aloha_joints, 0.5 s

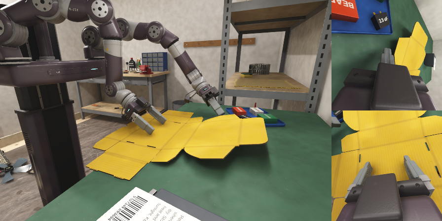R joints -41 64 18 101 37 -58 3, 488 28 881, 82 2 -58, 3 -100 0, 94. L joints 15 79 6 61 -80 -38 91, 689 216 897, 66 -46 -59, -1 -80 60, 0. Torso joints 803. Base. Camera 796 -506 1126, -43 85 -29, 90 44 -2
[0.260, 1.384, 0.098, 1.066, -1.404, -0.668, 1.594, 0.00, -0.707, 1.123, 0.309, 1.771, 0.650, -1.006, 0.046, 1.00, 0.803, 0.000, 0.000, 0.000]

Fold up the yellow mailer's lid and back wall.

[0.200, 1.373, 0.095, 1.062, -1.373, -0.635, 1.614, 0.00, -0.702, 1.137, 0.306, 1.759, 0.646, -0.984, 0.039, 1.00, 0.802, 0.000, 0.000, 0.000]
